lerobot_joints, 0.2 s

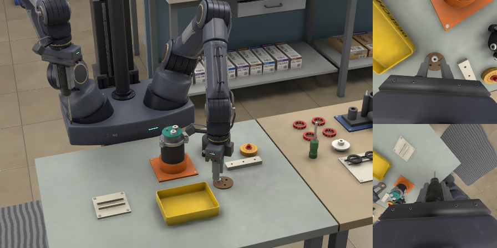R joints 46 -8 55 97 -13 90 -129, 338 -233 326, 0 0 -100, -67 -74 0, 29. L joints -10 46 -9 87 -18 51 69, 533 176 39, 0 0 -100, -80 60 0, 29. Torso joints 531. Base. Camera 1968 -352 1146, -82 24 -52, 30 95 -2
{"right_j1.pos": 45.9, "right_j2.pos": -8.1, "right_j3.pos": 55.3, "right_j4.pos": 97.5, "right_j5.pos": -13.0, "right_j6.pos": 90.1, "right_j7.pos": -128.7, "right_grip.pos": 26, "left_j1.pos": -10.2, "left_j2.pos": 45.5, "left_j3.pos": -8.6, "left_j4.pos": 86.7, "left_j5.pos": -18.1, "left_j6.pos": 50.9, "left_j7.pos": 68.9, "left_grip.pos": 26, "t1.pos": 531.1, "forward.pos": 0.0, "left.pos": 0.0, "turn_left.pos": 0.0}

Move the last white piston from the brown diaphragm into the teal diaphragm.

{"right_j1.pos": 45.9, "right_j2.pos": -8.1, "right_j3.pos": 55.3, "right_j4.pos": 97.4, "right_j5.pos": -13.0, "right_j6.pos": 90.1, "right_j7.pos": -128.6, "right_grip.pos": 17, "left_j1.pos": -10.0, "left_j2.pos": 46.4, "left_j3.pos": -8.7, "left_j4.pos": 86.9, "left_j5.pos": -18.2, "left_j6.pos": 49.7, "left_j7.pos": 69.0, "left_grip.pos": 26, "t1.pos": 531.1, "forward.pos": -0.1, "left.pos": 0.0, "turn_left.pos": 0.0}
